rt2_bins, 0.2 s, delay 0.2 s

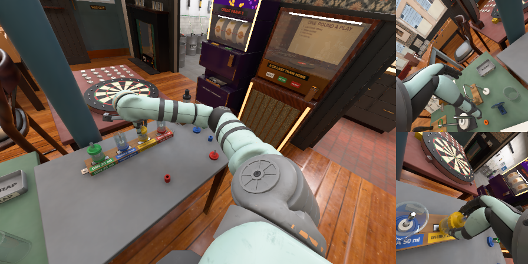R 553 -318 91, 0 -1 -100, 66 -75 0, 35, tips 13 13 105, 18 61 106, 3 60 106. L 516 205 284, 0 0 -100, -100 0 0, 81, tips 13 10 103, 18 -89 104, 3 -90 105. Base. Head -52 37. Camera 118 -69 515, 40 -63 -67, -78 -61 11

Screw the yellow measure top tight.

0 128 129 129 128 128 164 113 128 125 127 128 133 127 129 134 127 128 128 128 128 128 128 0 128 128 128 128 128 128 128 128 128 128 128 128 128 128
